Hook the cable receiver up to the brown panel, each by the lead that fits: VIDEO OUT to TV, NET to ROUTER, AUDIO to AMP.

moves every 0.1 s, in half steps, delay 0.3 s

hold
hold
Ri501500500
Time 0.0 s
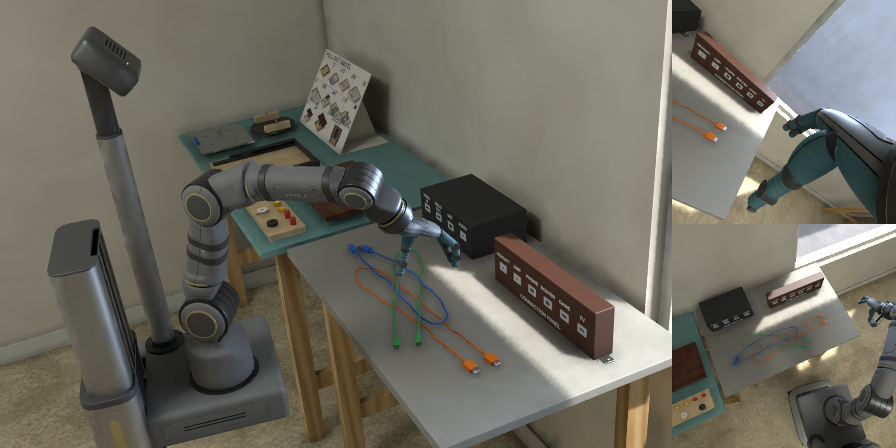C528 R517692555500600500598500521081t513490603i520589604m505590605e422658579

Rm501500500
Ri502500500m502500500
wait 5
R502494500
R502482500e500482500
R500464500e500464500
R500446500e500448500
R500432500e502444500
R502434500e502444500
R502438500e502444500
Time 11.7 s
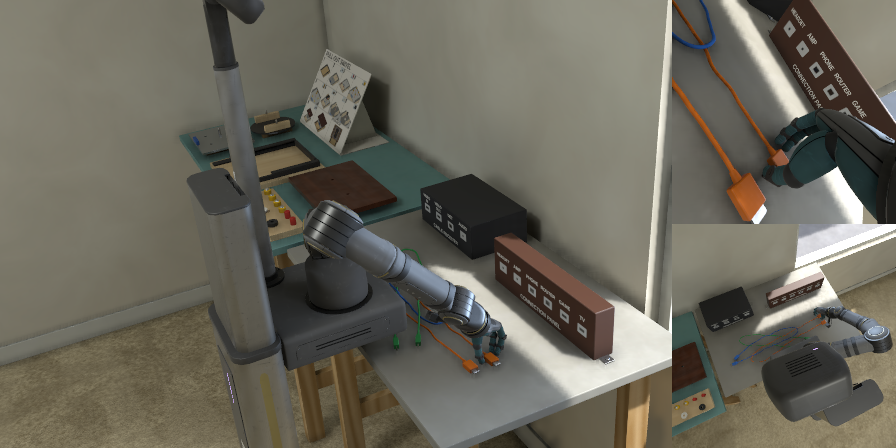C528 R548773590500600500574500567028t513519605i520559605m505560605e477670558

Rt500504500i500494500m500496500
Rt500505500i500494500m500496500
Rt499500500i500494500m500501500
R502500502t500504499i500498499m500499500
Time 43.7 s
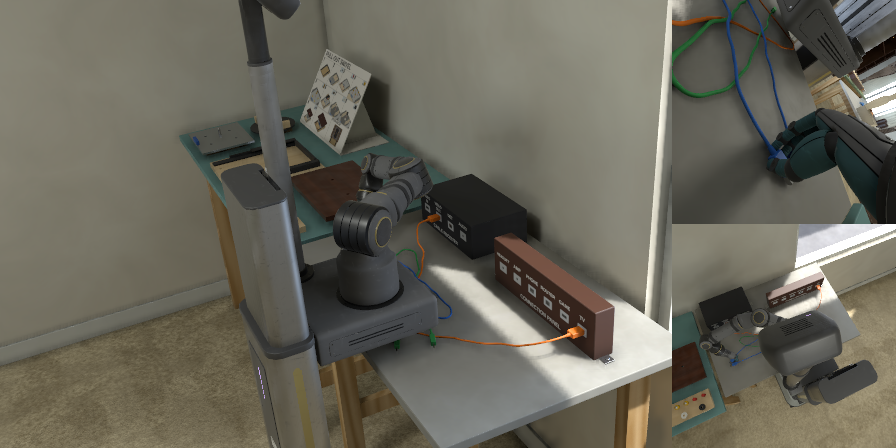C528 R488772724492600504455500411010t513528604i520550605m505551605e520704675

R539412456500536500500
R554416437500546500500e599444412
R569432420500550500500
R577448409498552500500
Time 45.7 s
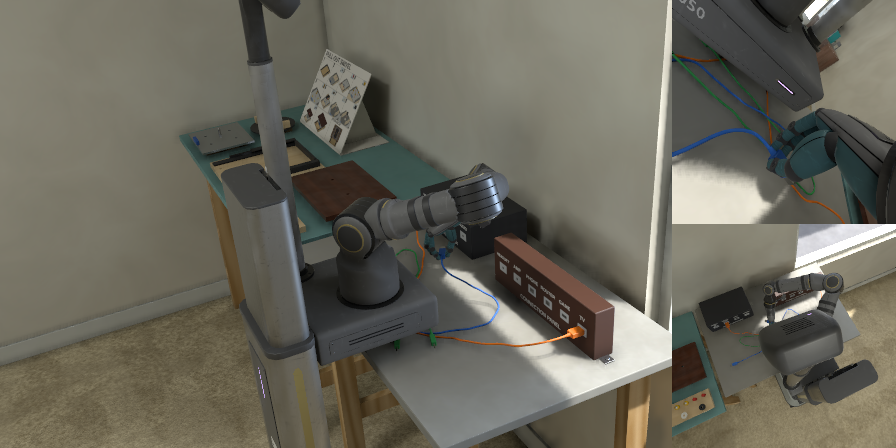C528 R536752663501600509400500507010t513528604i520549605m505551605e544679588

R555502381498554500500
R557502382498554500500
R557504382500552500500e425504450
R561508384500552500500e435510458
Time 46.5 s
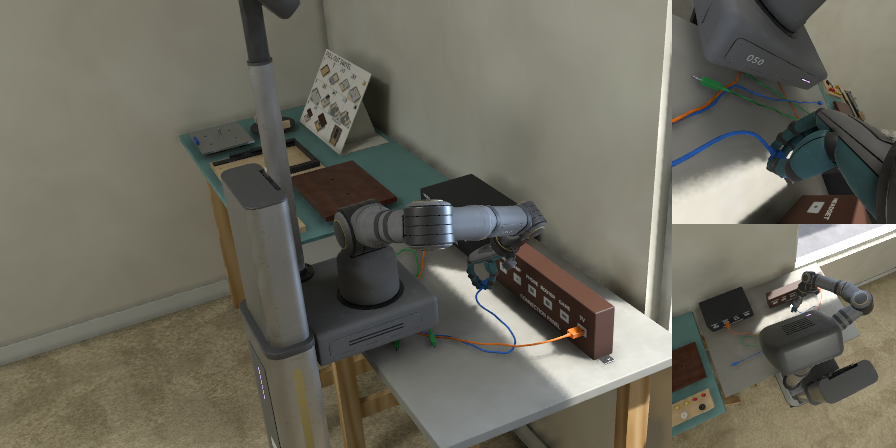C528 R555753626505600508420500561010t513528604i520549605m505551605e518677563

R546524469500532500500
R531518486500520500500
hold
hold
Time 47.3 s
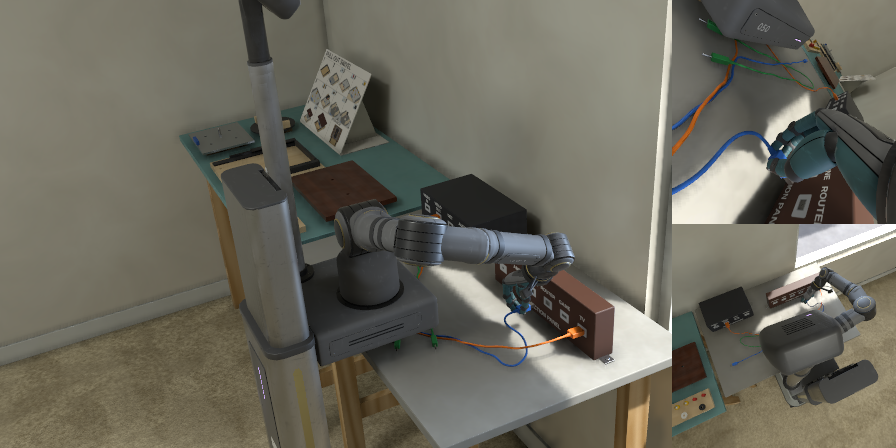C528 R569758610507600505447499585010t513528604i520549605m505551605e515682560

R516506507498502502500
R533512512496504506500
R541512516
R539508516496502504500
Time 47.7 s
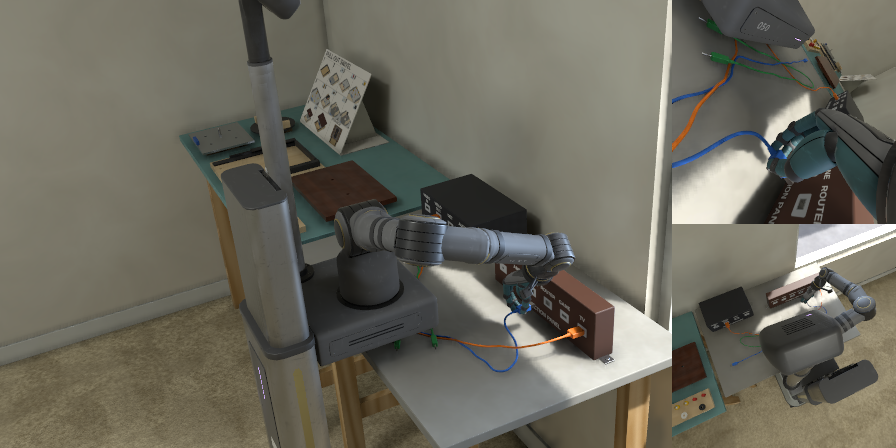C528 R569758610507600505447500585010t513528604i520549605m505551605e516682560

R531502512
R525500509
R518500507
R516500505
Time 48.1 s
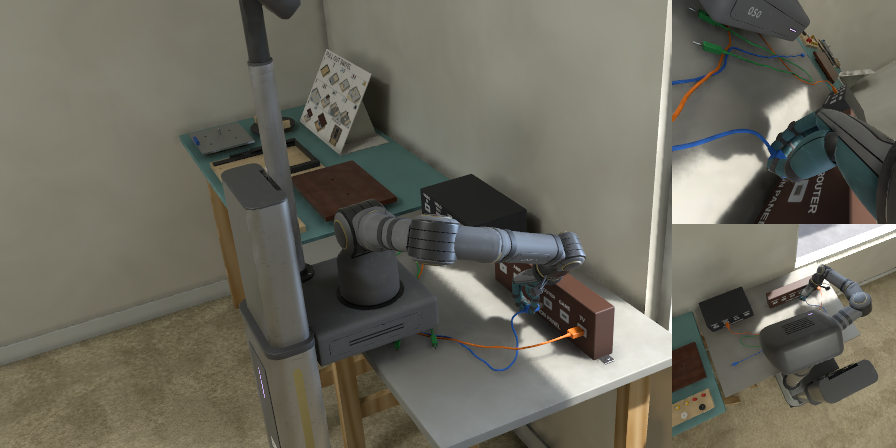C528 R575760612505600503448500585010t513528604i520549605m505551605e521684562

R514500505
R512500503500498500500
R510500503
R508500502
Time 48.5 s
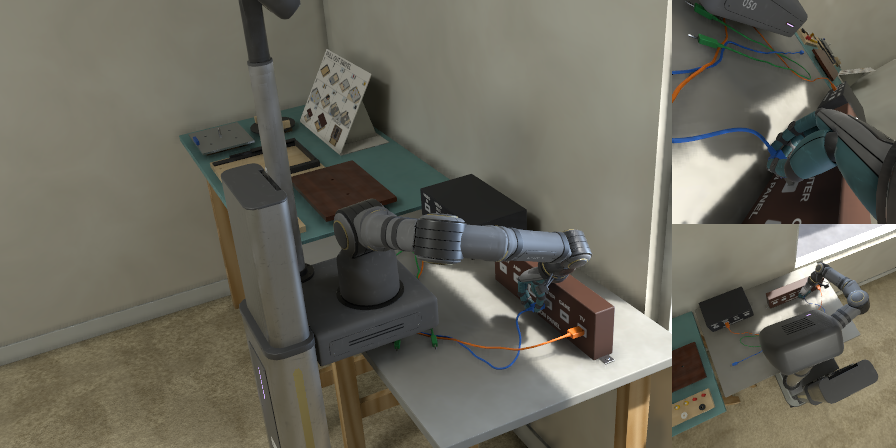C528 R578760613505600503448500585010t513528604i520549605m505551605e524684564

hold
hold
R510498501t500513496i498492498m500493498
R512498501t501516494i498490497m500491497
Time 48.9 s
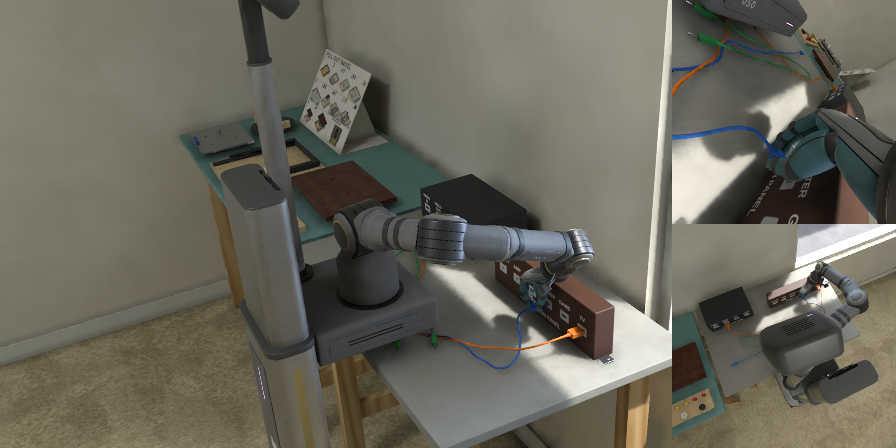C528 R579760613504600503447500585010t514528604i521550606m505551605e526685565

R516500503t501517494i498490496m499491496
R518500503i497489496m499489496
R520500503m499489495
R520500503i497489496
R522500503t500516494
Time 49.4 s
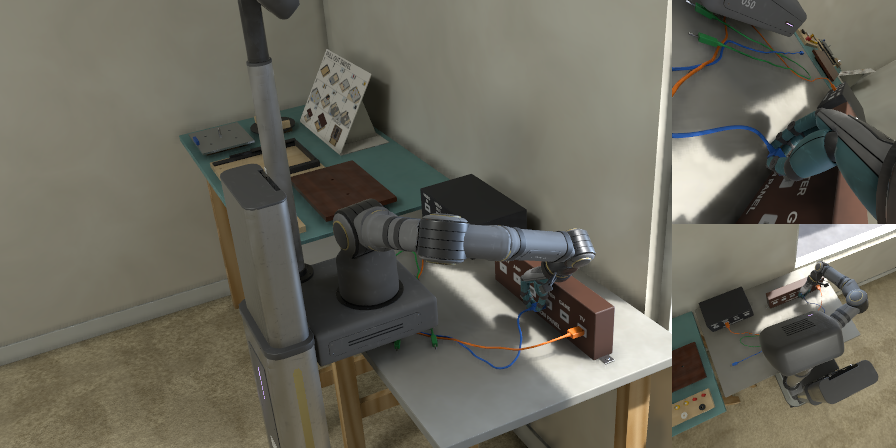C528 R579760613504600503447500585009t514529604i521550606m506552606e526685565

R526500502
R526500502
R528500504
R530500504
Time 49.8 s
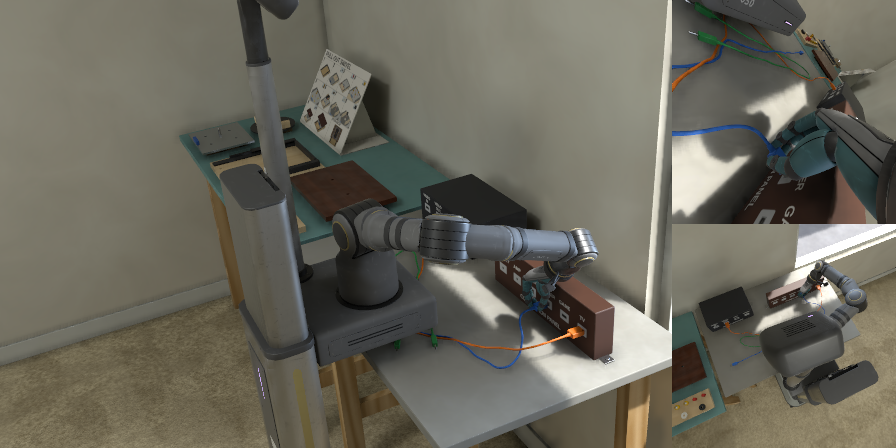C528 R580760613503600503447499585009t515530604i521551606m506553606e528686566

R528500504
hold
hold
R524500503
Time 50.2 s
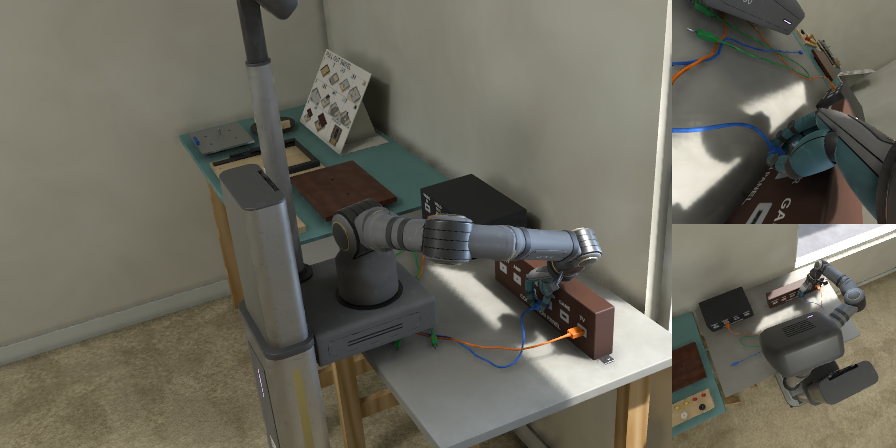C528 R582760614503600503446499584009t516532604i522553606m507554606e529687567

hold
hold
hold
R512500501t498509496i495486496m498488495
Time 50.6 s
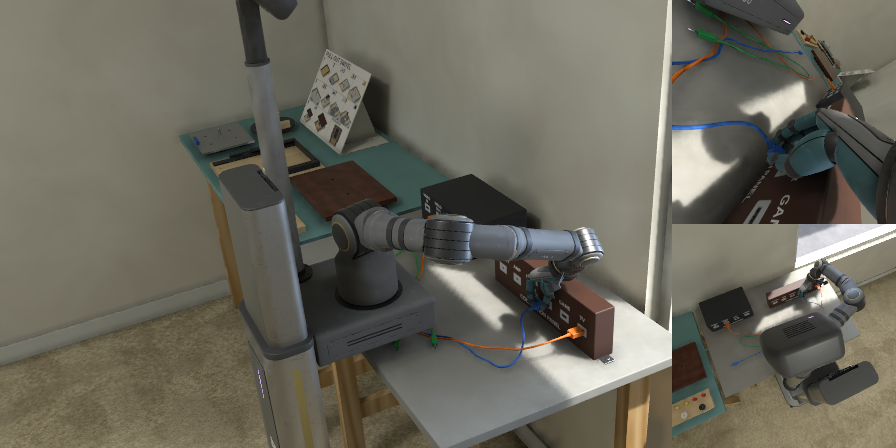C528 R583760614503600503446499584009t516533603i524555607m507555607e530687567

R504500502t497506497i495487496m498489496
R494500502t497505498i495488497m499490497
R488500501t497504499i496489497m499491497
R488500501t498504499i497491498
R488500499i498494498m499494498
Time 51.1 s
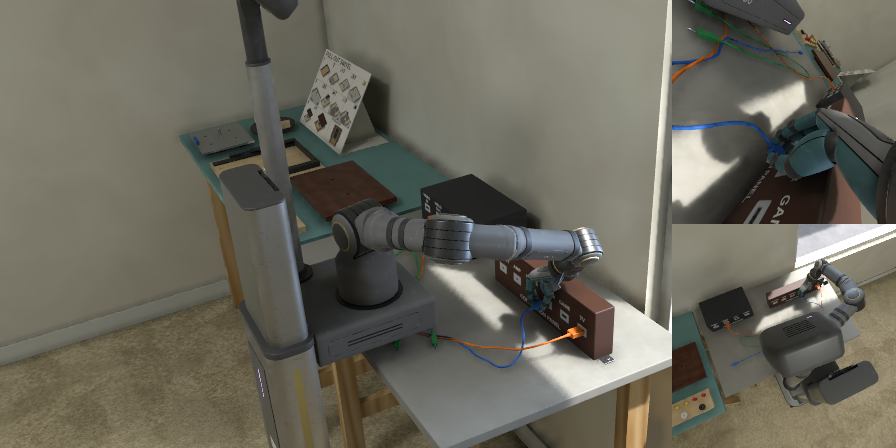C528 R582760614503600503446499584009t516532603i523554607m506555607e530687567

Rt500505498m500495498
hold
Rt501506498
Ri499496499
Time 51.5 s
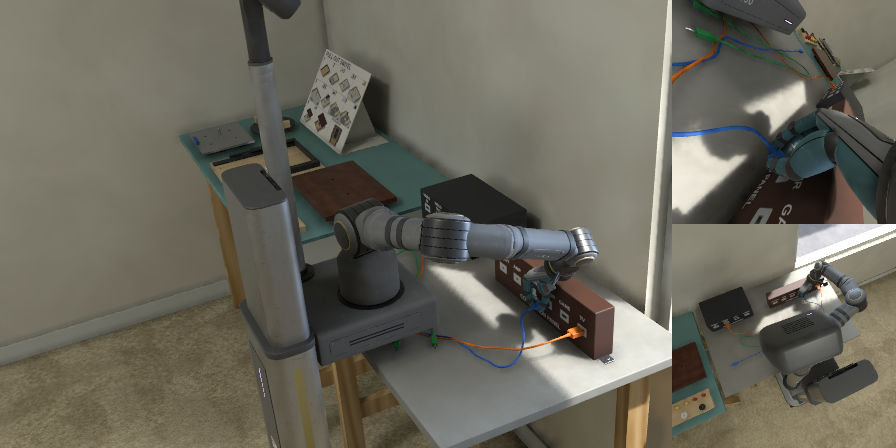C528 R581760614505600503447500585010t513528605i521550606m505552606e527685566

Rt501506499
hold
R496498498t501505499i499497499m500497499
R496496498t501500499i500502499m500502499
R492490498t501494500i500508500m500506500
R486482501t501492500i500510500m500508500
R477472515500496500500
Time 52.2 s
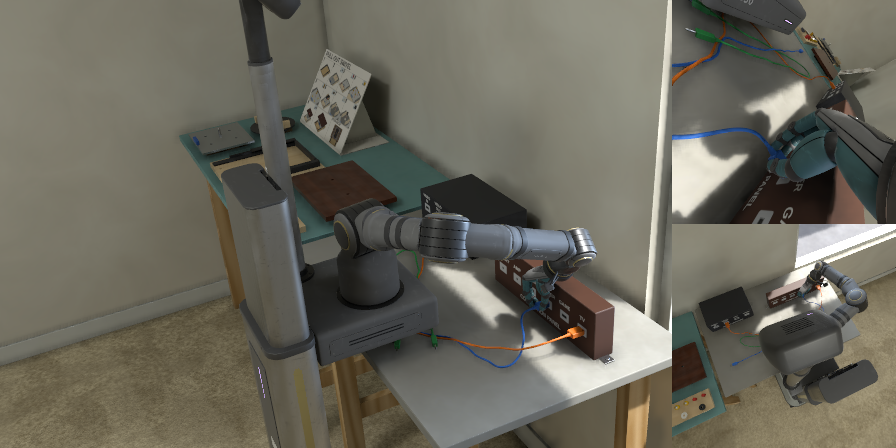C528 R580760614505600503447500585011t512527605i520549606m505552606e527685565

R462464532500492500500e482478495
R445460559500480500500
R429464584500468500500
R418472605502458500500
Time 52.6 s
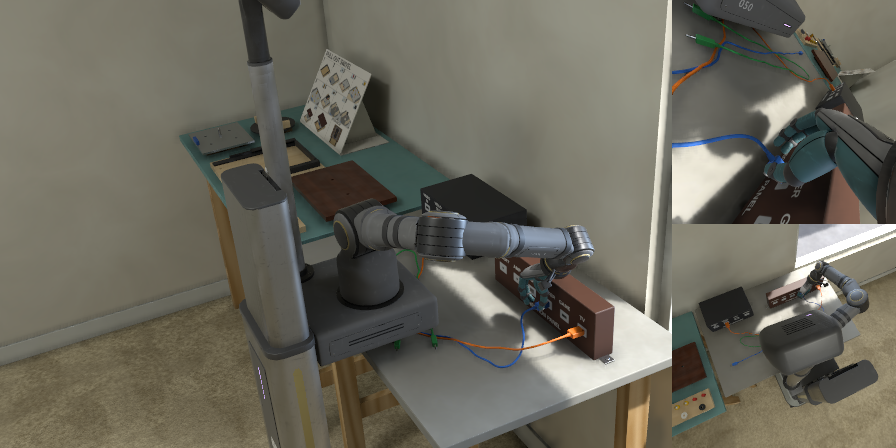C528 R578758614505600503447500585025t512521605i520558605m505559606e525683565

R415480617502454500500
R413488623502452500500
R415492625500450500500
R415496627500450500500e561502556
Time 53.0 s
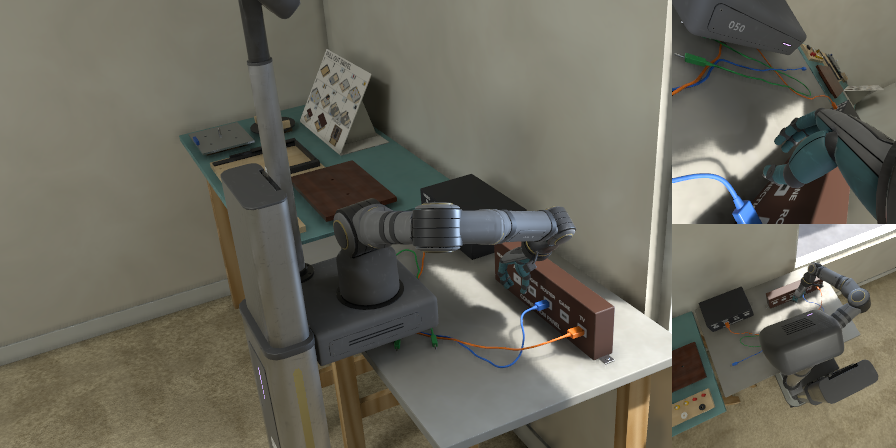C528 R569752625505600503436500577028t512519605i520560605m505560606e524679566

R413498625502450500500
R411500623502450500500
R409500622502450502500
R407500620502450500500
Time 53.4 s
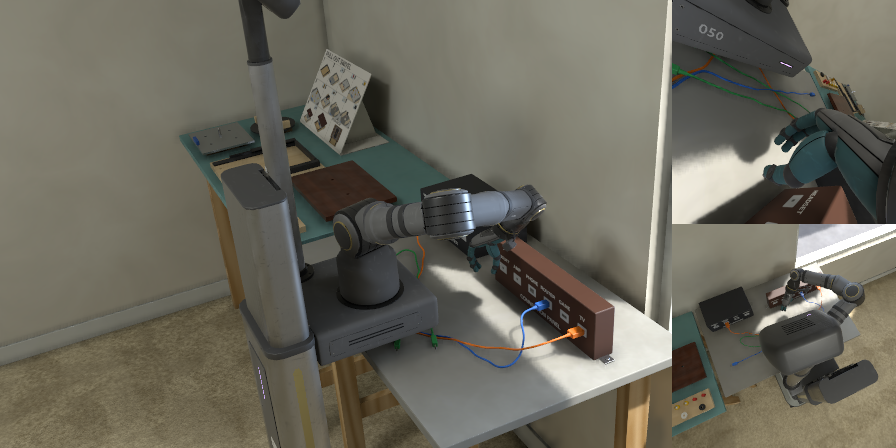C528 R555751645504600505418501557028t512519605i520560605m505560606e531676573

R403500618502450500500
R399498614502450500500
R396498612502450500500
R394498608502450502500
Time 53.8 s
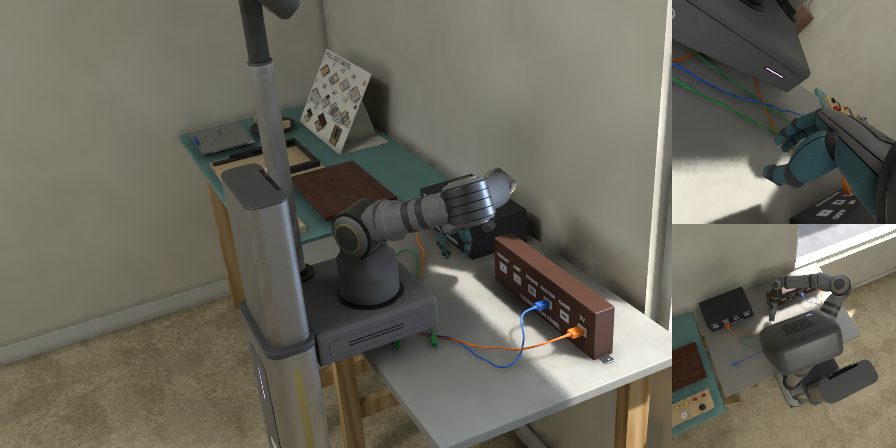C528 R541751664502600506405500532028t512519605i520560605m505560606e542678586

R392500607502450502500
R390500603502452502500
R388500601502452500500e497526652
R384500599502450500500e481530655
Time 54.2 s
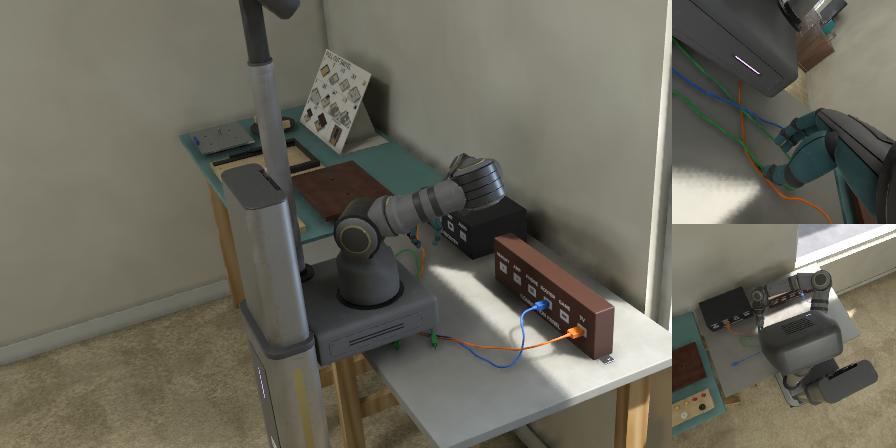C528 R525751682501600507400500505028t512519605i520560605m505560606e550679607

R382502597502450500500
R381504595502450500500
R381508595502450500500
R393514587502452502500
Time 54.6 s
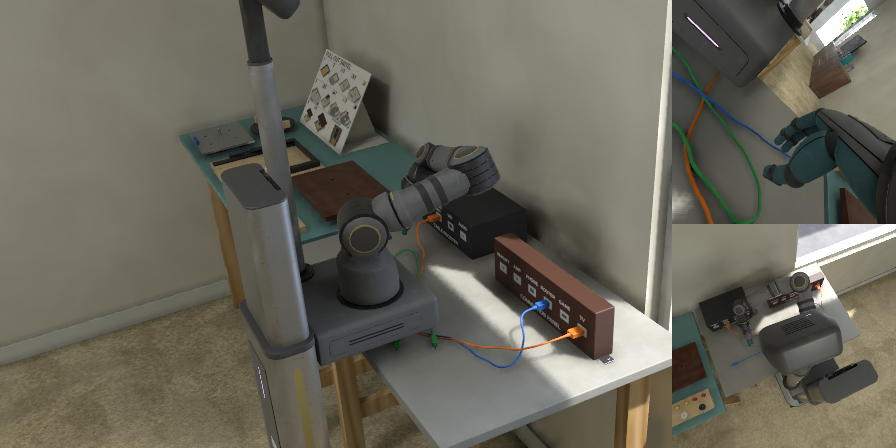C528 R507751699498600507402500479028t512519605i520560605m505560606e550682631

R410518571502456502500
R437520548502464502500
R463518526502476500500
R483512511
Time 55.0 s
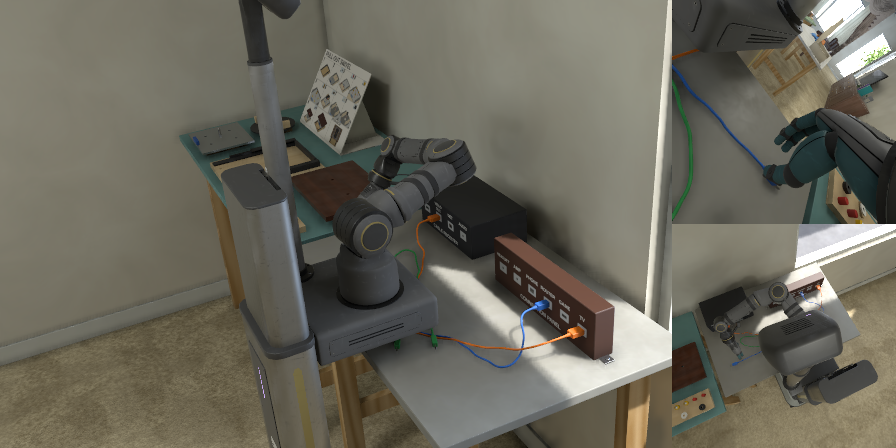C528 R489752714496600507412500453028t512519605i520560605m505560606e541688655

R494508504502494500500
hold
hold
hold
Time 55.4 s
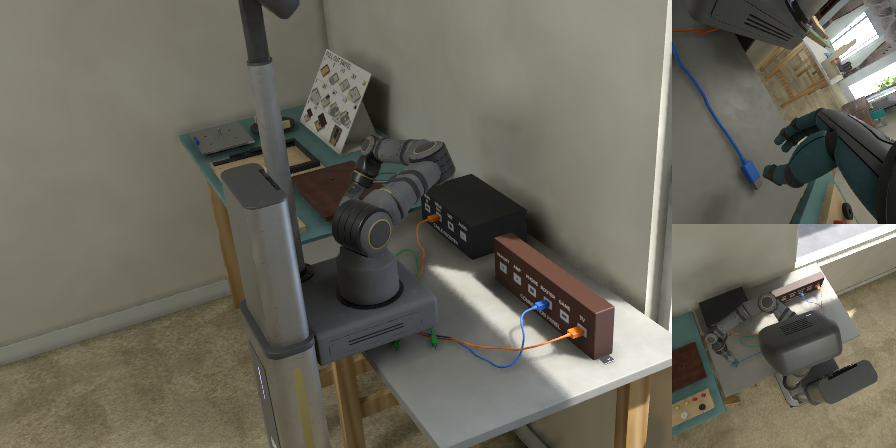C528 R481755720495600506421500439028t512519605i520560605m505560606e532692665

hold
R502532498500502500500
R502564498500504500500
R502586496
R502584498e496546508
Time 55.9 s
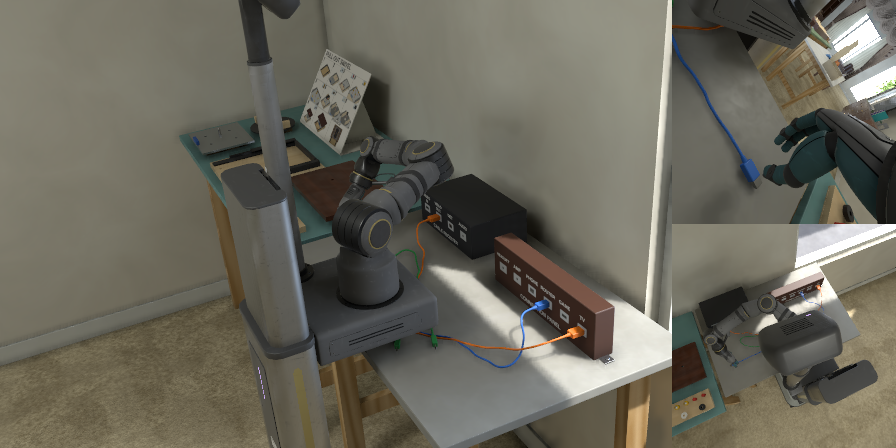C528 R480756720495600507421500438028t512519605i520560605m505560606e532692666

R500564498e496538506
R500544498
hold
R502510498
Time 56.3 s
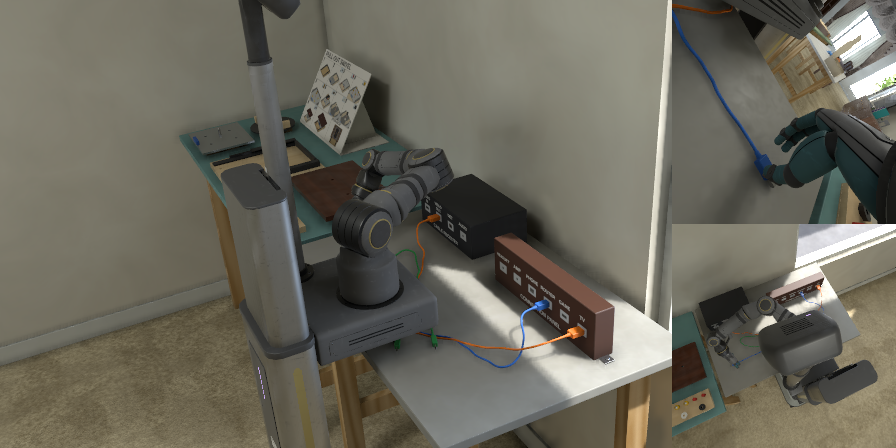C528 R481767720495600506420500440028t512519605i520560605m505560606e532697667

hold
hold
hold
R500498498500502500500t500504500i500497500m500496500
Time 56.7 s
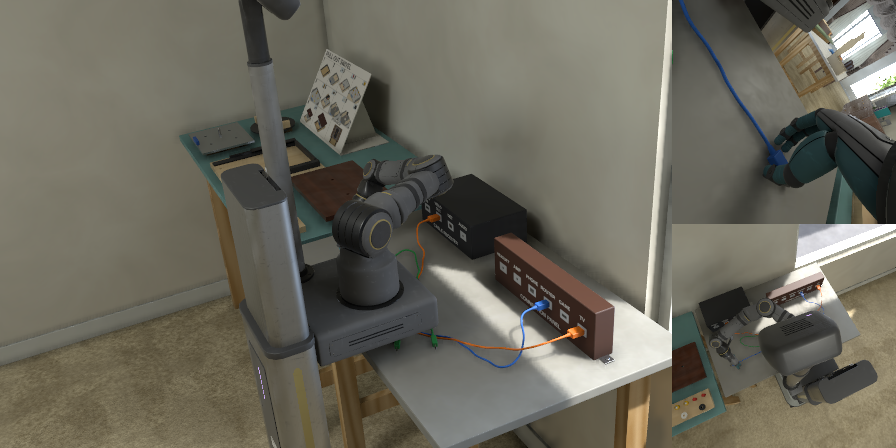C528 R480772720495600507420500440028t512519605i520560605m505560606e531701667

Rt500506500i500494500m500494500
Rt500506500m500494500
Rt500505500i500494500m500494500
Rt500505500i500494500m500494500
Rt500505500i500494500m500494500
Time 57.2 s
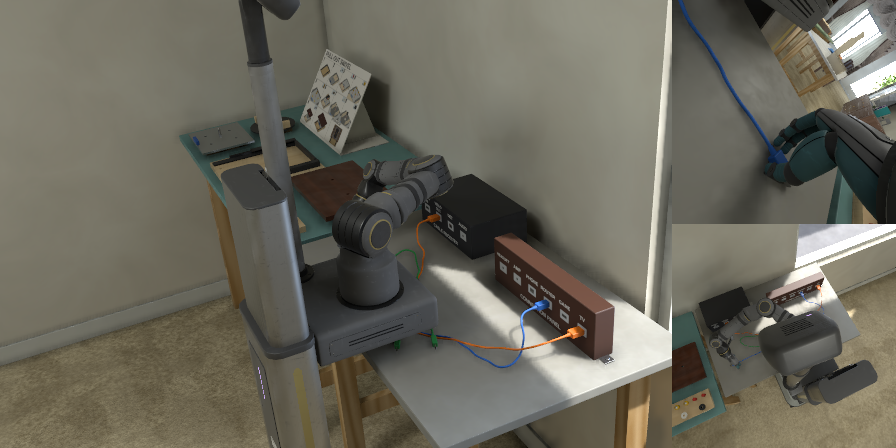C528 R480772720495600507420500440020t513523605i520556606m505556606e531701667

Rt500500499i500494500m500499499
Rt500503499i500498499m500497498
R502500500t501508498i499497499m500496498
R502496500t501513496i499497498m500494498
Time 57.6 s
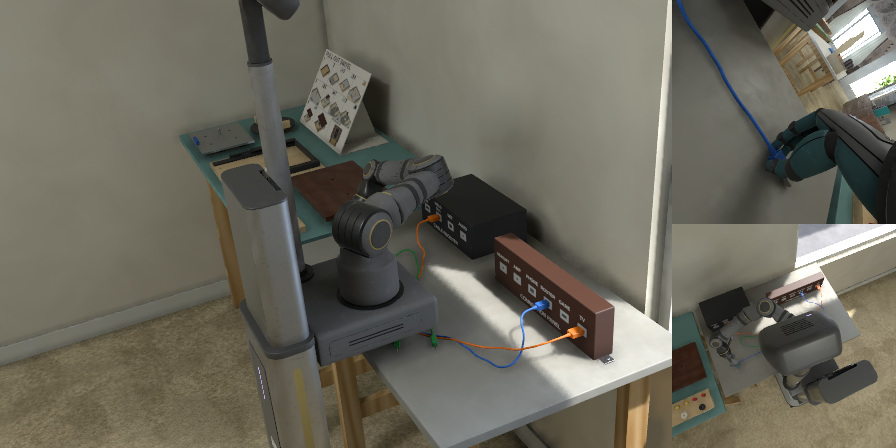C528 R480772720495600507420500440012t513526605i520550606m505551607e531701667

R502484498t501513496i499496498
R502466498i499495498m499493497
R504452498502510500500
R506440498502522500500
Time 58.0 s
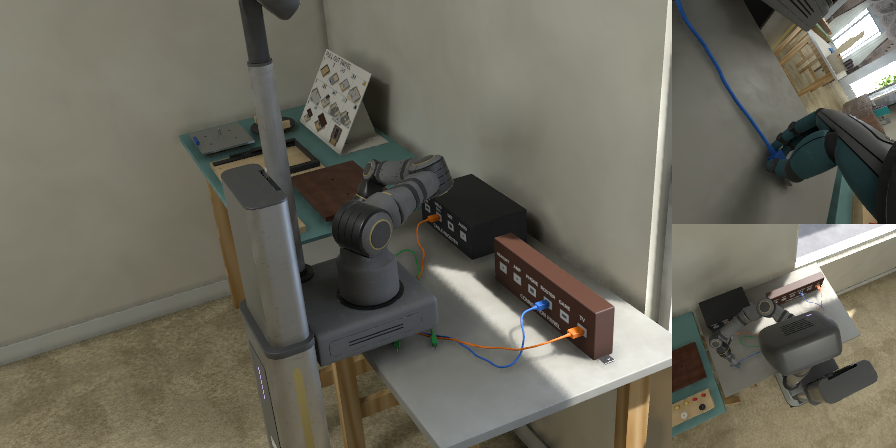C528 R480772720495600507420500440010t513527604i520549605m506551606e531701667

R510436495500536500500
R514434495500544500500
R520438493500550500500
R525440490500552502500
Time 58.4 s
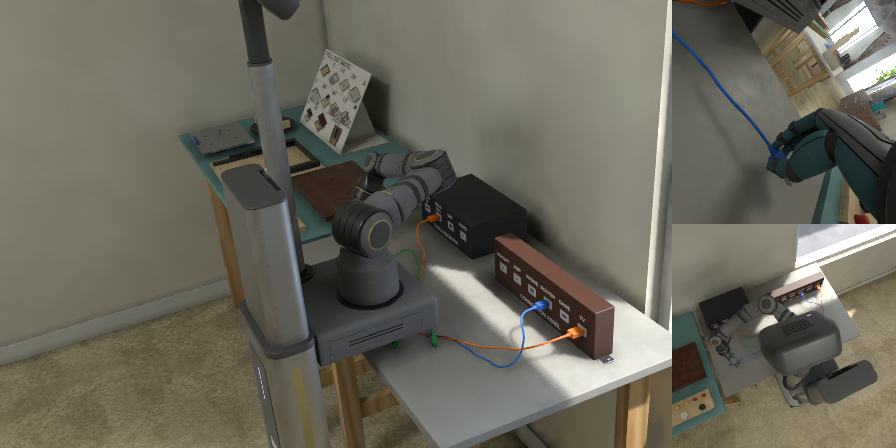C528 R481765720496600508416501445010t513528604i520549605m505550606e533697665

R535448488500552502500e540462437
R545458485500552502500
R555474485500552500500
R561486482500552500500
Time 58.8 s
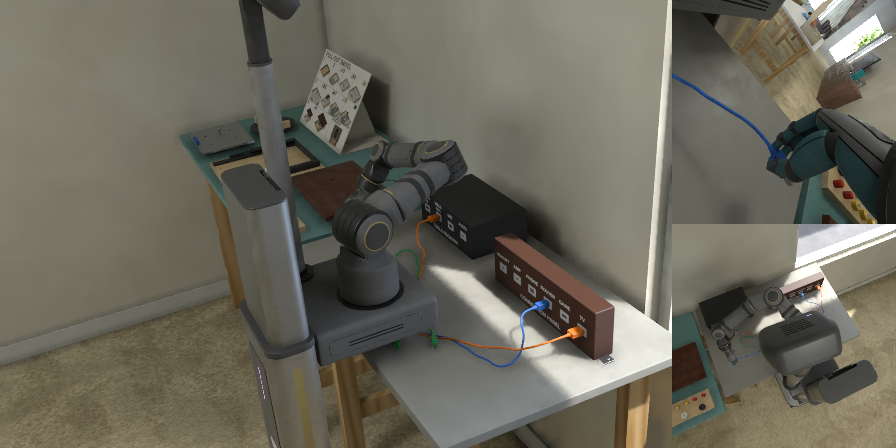C528 R484755719498600509405501470010t513528604i520549605m505550606e539689658

R563496480500552500500
R565500480500552502500
R563502480500552502500
R565502482500552500500
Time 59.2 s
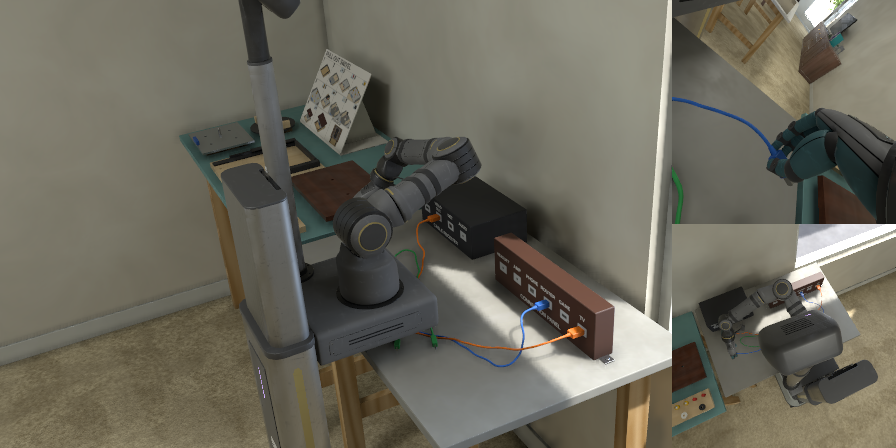C528 R492751717500600509400501498010t513528604i520549605m505550606e544684647

R563502482500552500500
R565502482500552500500
R565502482500554500500
R565502482500554500500
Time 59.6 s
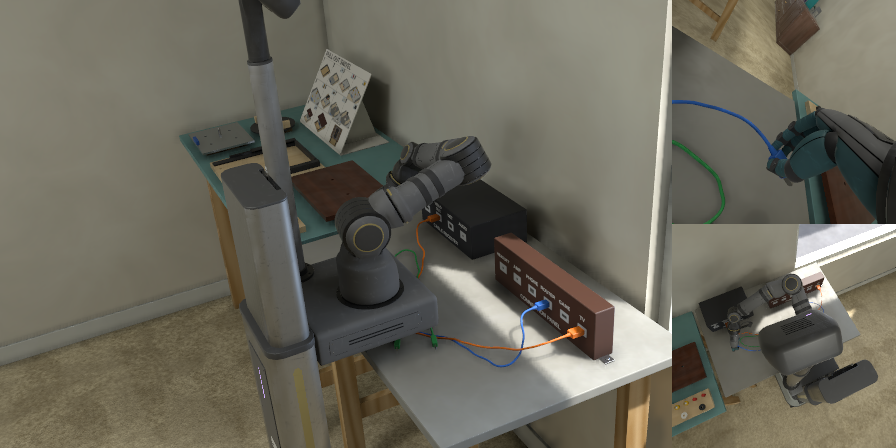C528 R502752714502600509403500526010t513528604i520549605m505550606e548679637

R563504484500552500500
R563508486500552500500
R564514490500552500500
R564518494500552500500
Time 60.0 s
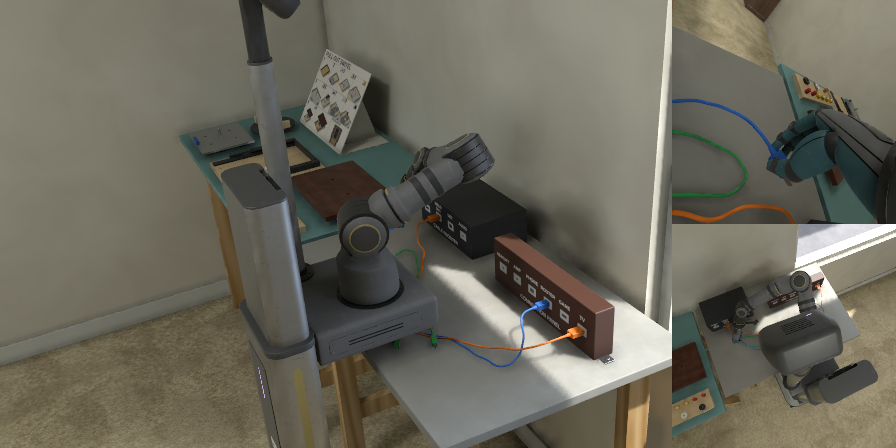C528 R512752712505600508415500553010t513528604i520549605m505550606e548674628

R560522500500548500500
R556526505500542500500
R545522507500530498500
R530516506500518498500
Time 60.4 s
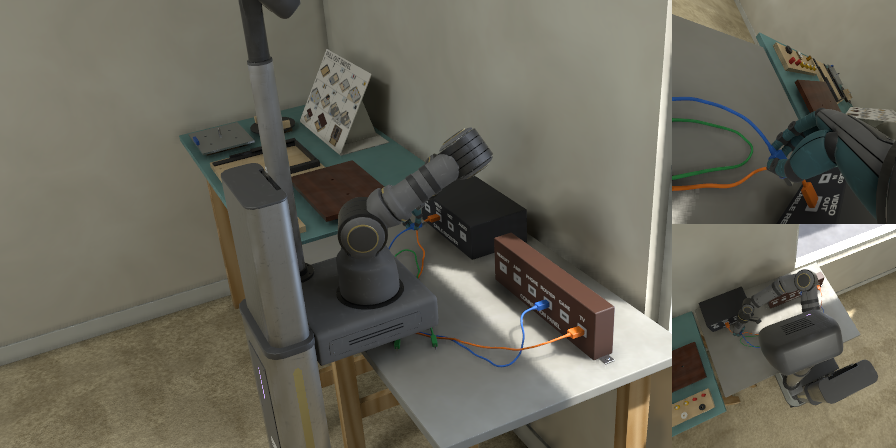C528 R522755711507600506433500574010t513528604i520549605m505550606e546669623

hold
R506504502500504500500
hold
hold
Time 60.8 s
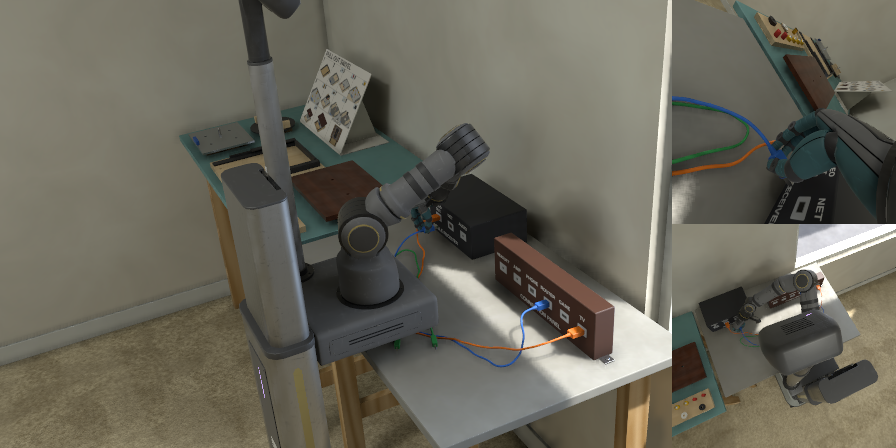C528 R529758712508600504446500584010t513528604i520549605m505550606e545667624

hold
R516506501504498502500
R532514506508494504500
R541514510
R541508510
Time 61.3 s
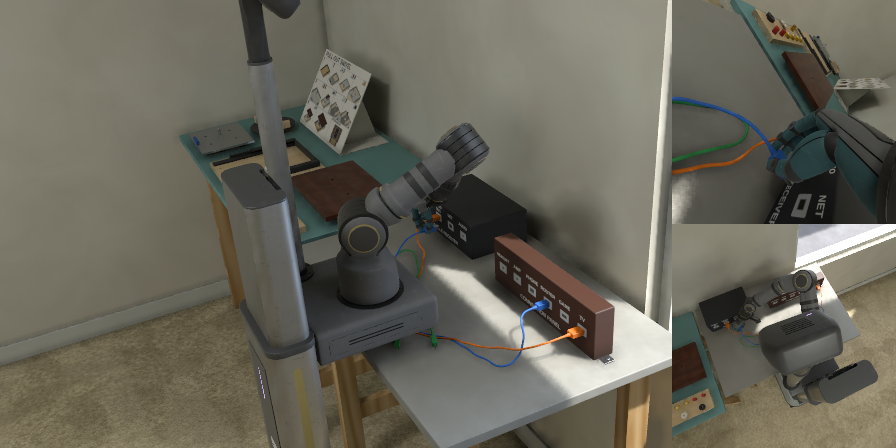C528 R529759712508600504447501585010t513528604i520549605m505550606e545667624

R531502508
R524500507
R518500507
R516500505
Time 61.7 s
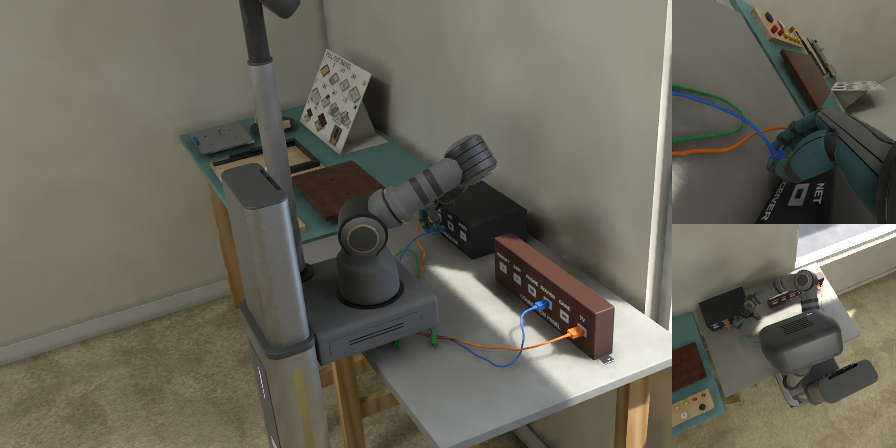C528 R534760713506600508445497584010t513528604i520549605m505550606e548674622

R514498503
R512498501
R510498501
hold
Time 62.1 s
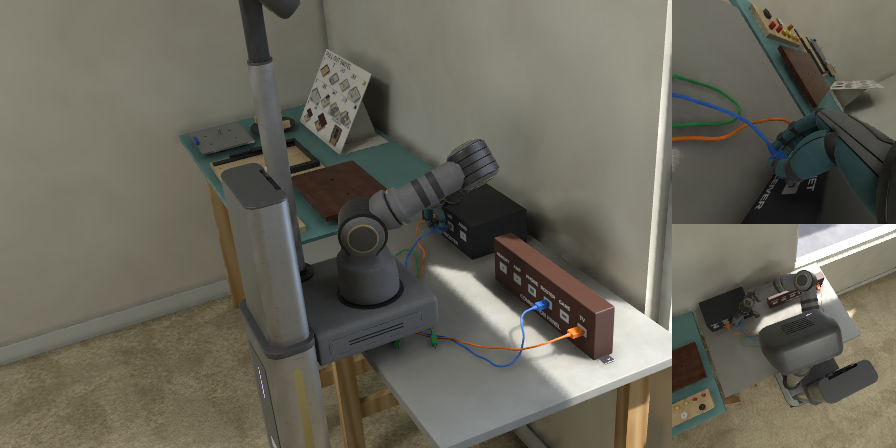C528 R538761714506600508445497583010t513528604i520549605m505550606e549676622

hold
hold
R510500499t501513496i499493498m500492497
R514500499t501517494i498491497m500490496
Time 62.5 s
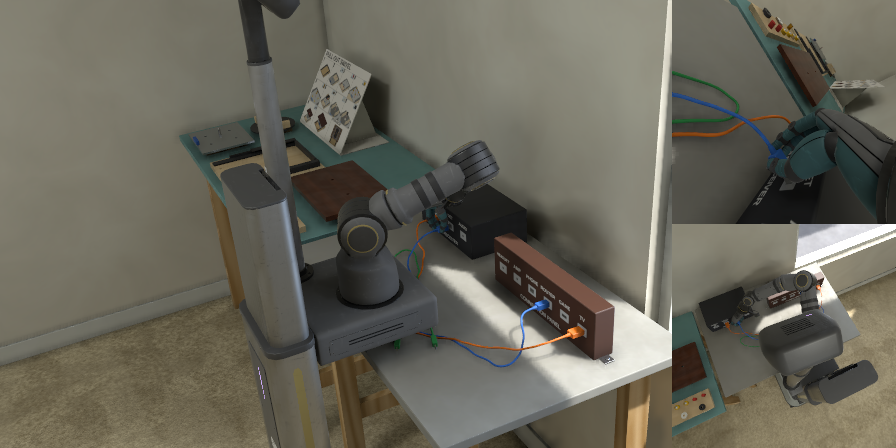C528 R539760715506600508445497583010t513528604i520550605m505551606e550676622

R518498501
R520498501t501517494m499489495
R522498503
R520500501
